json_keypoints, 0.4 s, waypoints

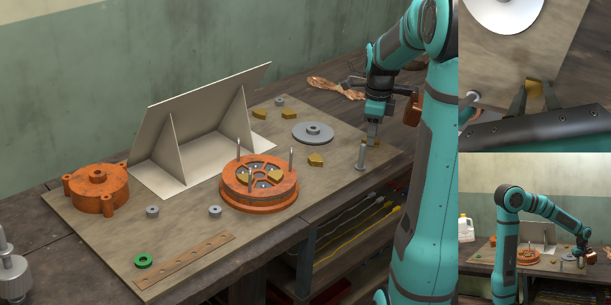R 457 -363 32, 0 0 -100, 50 -87 0, 32. Camera -311 791 841, 64 -55 -54, -65 -76 0
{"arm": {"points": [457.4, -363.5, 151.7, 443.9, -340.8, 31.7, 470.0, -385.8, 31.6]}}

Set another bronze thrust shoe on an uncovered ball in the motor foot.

{"arm": {"points": [442.7, -346.5, 202.1, 436.4, -337.6, 82.2, 447.5, -354.6, 82.1]}}
